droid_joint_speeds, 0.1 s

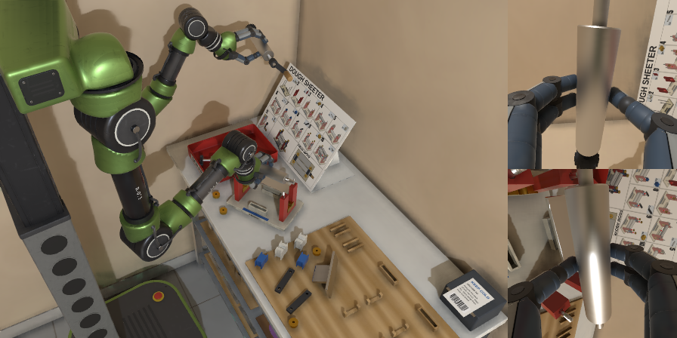R joints -13 -5 116 2 -99 -10, 531 -92 176, 72 31 -62, 57 25 78, 29, tips 0 -22 143, 12 24 146, -12 24 146. L joints -7 19 128 5 -108 -4, 658 122 480, 95 -25 -17, -17 4 -98, 29, tips 0 24 144, 12 -22 146, -12 -22 146. Torso joints 720. Base. Camera -94 -996 1223, 39 61 -69, 84 -55 0

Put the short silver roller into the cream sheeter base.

[0.01, -0.04, -0.38, 0.00, 0.41, -0.03, 0.89, 0.000, 0.000, 0.000, 0.000, 0.000, 0.000, 0.000, 0.000, 0.000, 0.00, 0.00, 0.00, 0.00, 0.00, 0.00, 0.89, 0.000, 0.000, 0.000, 0.000, 0.000, 0.000, 0.000, 0.000, 0.000, 0.000, 0.000, 0.000, 0.00]
